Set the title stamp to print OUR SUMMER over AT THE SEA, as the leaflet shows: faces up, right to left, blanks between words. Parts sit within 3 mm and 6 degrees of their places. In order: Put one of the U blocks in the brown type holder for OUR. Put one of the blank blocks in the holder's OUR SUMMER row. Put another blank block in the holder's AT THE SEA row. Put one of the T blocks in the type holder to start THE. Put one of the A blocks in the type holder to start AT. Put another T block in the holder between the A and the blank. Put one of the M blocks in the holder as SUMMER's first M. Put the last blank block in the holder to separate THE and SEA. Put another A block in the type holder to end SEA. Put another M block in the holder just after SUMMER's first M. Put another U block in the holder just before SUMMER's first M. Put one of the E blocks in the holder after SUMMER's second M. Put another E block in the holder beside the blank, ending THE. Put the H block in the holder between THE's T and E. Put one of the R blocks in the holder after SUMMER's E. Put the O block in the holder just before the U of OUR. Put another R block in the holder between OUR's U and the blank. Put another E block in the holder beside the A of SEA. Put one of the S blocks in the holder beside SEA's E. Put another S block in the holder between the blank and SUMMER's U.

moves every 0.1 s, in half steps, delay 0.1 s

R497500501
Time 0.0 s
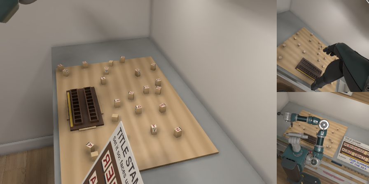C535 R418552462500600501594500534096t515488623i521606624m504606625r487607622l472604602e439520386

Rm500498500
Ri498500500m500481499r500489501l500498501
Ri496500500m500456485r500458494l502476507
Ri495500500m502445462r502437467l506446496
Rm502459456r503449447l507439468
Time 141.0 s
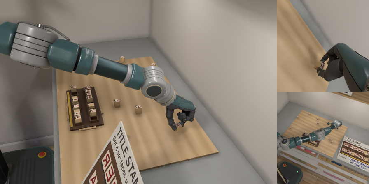C535 R535639406509598485586500552008t515529624i515561625m507544570r490540562l479539556e435562392

R453442516500462500500t502514496m500500497r500500497l500500498
R431450522500446500500m500500497r500501497l500500498
R416462530502432501500
R408478532502422501500m500500497r500501498l500501498
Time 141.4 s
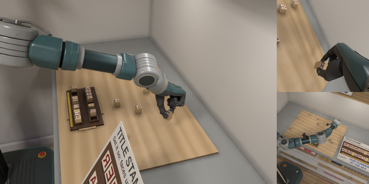C535 R525630410514598487566500575008t515529624i515561625m507544567r490541559l479540554e428558384

R407490534502420501500
R407498534501420503500
R407500534501420503500m500501497r499501499l500501499
R408498532501420503500
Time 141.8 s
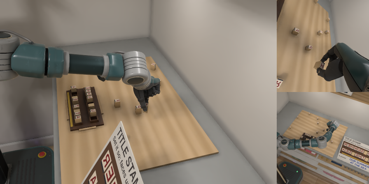C535 R506628417518598497513501599008t515529624i515561625m507544565r490541557l479541552e421560375

R406500531501420503500
R406500531501420503500r500501499
R408500532501420503500e504498505
R410500533501420503500e509492509
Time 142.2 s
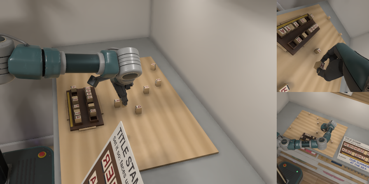C535 R484628425516598509448501586009t515529624i515561625m507545562r490542556l478541551e419561373

R410498533501420503500
R410500531501420503500
R410500531501420503500
R410500533499420502500
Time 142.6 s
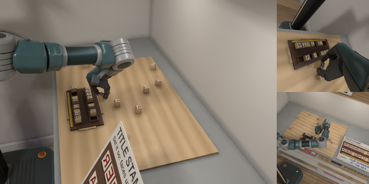C535 R467628431510598516412501548009t515529624i515561625m507545562r490543556l478541551e420560374

R411500534499420502500
R418508531501426503500
R429522527501436503500e519500519
R447532522499452502500e522502523
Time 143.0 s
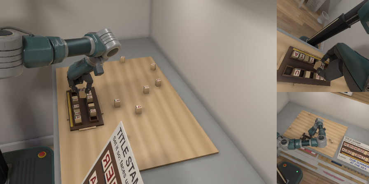C535 R447630438499598518401501488009t515529624i515561625m507545562r490543556l478541551e423560378

R465538515499470502500
R480528507499484502500
R489512503500494500500
R495502502
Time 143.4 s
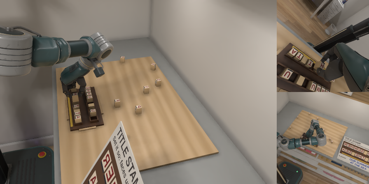C535 R442636440495598517404500474009t515529624i515561625m507545562r490543556l478541551e426561380

R497498501500500500500
hold
R499500502
R497504501501502498500
R496508500
